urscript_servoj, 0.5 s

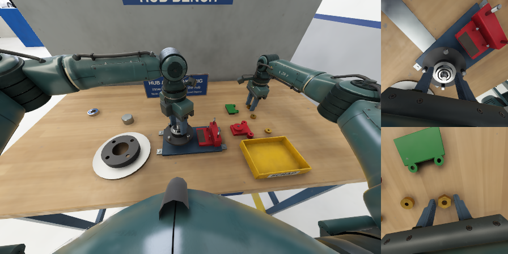R joints 87 35 -90 44 -91 86 -80, 616 -362 14, 0 -1 -100, 100 -1 0, 41. L joints 98 17 -93 96 98 -89 25, 427 8 87, 0 0 -100, -81 -59 0, 49. Torso joints 341. Base. Head -5 46. Camera 109 -7 410, 69 -6 -72, -9 -100 0
servoj([1.5108, 0.6033, -1.5703, 0.7625, -1.5883, 1.5089, -1.4015]) # right
rq_move(160) # right
servoj([1.7139, 0.2889, -1.6189, 1.6673, 1.7102, -1.5541, 0.4313]) # left
rq_move(142) # left
set_torso([0.341])
set_base([0.000, 0.000, 0.0000])
set_head([-0.0885, 0.8030])

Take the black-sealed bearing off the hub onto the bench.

servoj([1.7132, 0.2887, -1.6191, 1.6677, 1.7084, -1.5533, 0.4316]) # left
rq_move(198) # left
